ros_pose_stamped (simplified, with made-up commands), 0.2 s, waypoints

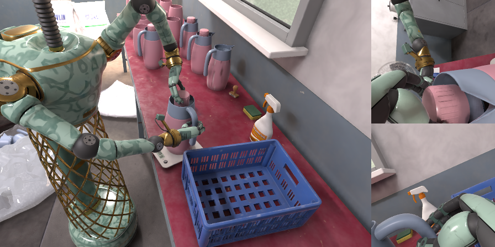R 445 207 960, -20 94 -29, 96 24 12, 16, tips 13 24 105, 18 53 105, 4 53 105. L 354 265 1020, 52 12 -84, -22 98 0, 53, tips 13 -11 105, 17 -77 105, 3 -76 105. Camera 686 -421 1545, -31 69 -66, 89 46 6
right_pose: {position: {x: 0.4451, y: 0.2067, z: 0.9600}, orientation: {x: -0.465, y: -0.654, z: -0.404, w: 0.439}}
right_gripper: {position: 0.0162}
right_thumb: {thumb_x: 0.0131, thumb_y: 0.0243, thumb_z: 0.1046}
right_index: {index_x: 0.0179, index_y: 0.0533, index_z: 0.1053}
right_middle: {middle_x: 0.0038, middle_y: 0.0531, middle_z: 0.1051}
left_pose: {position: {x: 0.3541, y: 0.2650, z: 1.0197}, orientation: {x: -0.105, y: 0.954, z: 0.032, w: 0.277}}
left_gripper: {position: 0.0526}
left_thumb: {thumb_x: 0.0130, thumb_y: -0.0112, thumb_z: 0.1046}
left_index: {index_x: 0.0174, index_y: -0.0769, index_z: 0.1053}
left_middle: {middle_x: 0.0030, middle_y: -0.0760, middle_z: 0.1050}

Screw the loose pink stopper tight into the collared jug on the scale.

right_pose: {position: {x: 0.4450, y: 0.2064, z: 0.9597}, orientation: {x: -0.465, y: -0.654, z: -0.404, w: 0.438}}
right_gripper: {position: 0.0007}
right_thumb: {thumb_x: 0.0136, thumb_y: 0.0393, thumb_z: 0.1001}
right_index: {index_x: 0.0171, index_y: 0.0442, index_z: 0.1027}
right_middle: {middle_x: 0.0041, middle_y: 0.0485, middle_z: 0.1034}
left_pose: {position: {x: 0.3536, y: 0.2634, z: 1.0204}, orientation: {x: -0.060, y: 0.959, z: 0.017, w: 0.276}}
left_gripper: {position: 0.0375}
left_thumb: {thumb_x: 0.0170, thumb_y: -0.0532, thumb_z: 0.0891}
left_index: {index_x: 0.0167, index_y: -0.0439, index_z: 0.1003}
left_middle: {middle_x: 0.0040, middle_y: -0.0580, middle_z: 0.1025}
